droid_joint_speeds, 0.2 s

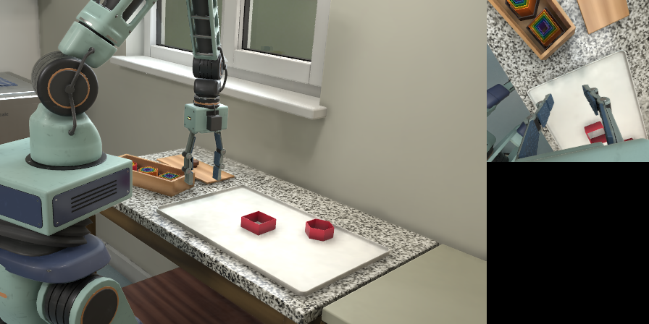R joints 36 34 31 121 -32 33 -44, 431 -65 90, 0 1 -100, 89 -46 0, 71. Torso joints 372. Base. Camera -702 -750 557, 85 43 -31, 47 -88 6

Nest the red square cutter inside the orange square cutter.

[0.65, 0.02, 0.06, -0.01, 0.00, 0.00, -0.76, 0.48, 0.000, 0.000, 0.000, 0.00]
